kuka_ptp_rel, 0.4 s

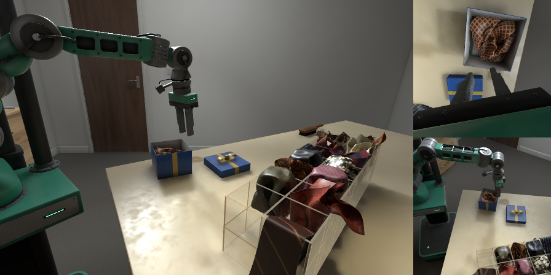R joints -72 23 17 62 -2 73 -13, 233 558 1058, 2 9 -100, -100 6 -1, 37. Torso joints 532. Camera 829 21 1321, -63 69 -34, 73 68 1

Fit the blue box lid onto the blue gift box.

PTP_REL {A1 5.05, A2 12.54, A3 -3.10, A4 -11.73, A5 -6.63, A6 -6.07, A7 6.76}
GRIP(41.6)
